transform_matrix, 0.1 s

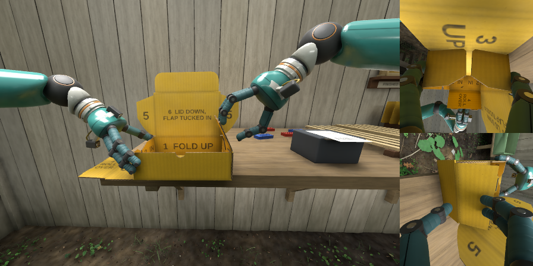R 519 -60 109, 5 68 -73, -7 73 68, 46, tips 0 -32 146, 12 30 146, -12 33 146. L 510 163 43, 2 -77 -64, 100 3 0, 126, tips 0 78 144, 12 -71 148, -12 -73 146. Base. Head 3 14. Camera 193 5 172, 97 5 -24, 5 -100 0
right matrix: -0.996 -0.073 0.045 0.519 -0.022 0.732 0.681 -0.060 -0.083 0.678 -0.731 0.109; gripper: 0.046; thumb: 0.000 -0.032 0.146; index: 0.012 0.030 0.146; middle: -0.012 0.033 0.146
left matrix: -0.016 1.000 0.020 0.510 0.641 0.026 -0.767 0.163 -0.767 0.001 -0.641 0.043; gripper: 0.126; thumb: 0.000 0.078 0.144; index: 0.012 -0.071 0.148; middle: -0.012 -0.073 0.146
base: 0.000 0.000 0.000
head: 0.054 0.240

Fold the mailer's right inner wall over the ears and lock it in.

right matrix: -0.996 -0.070 0.056 0.519 -0.023 0.801 0.599 -0.042 -0.087 0.595 -0.799 0.093; gripper: 0.055; thumb: 0.000 -0.035 0.146; index: 0.012 0.035 0.146; middle: -0.012 0.039 0.147
left matrix: -0.016 1.000 0.020 0.510 0.642 0.026 -0.766 0.163 -0.766 0.000 -0.643 0.041; thumb: 0.000 0.081 0.143; index: 0.012 -0.074 0.147; middle: -0.012 -0.076 0.146
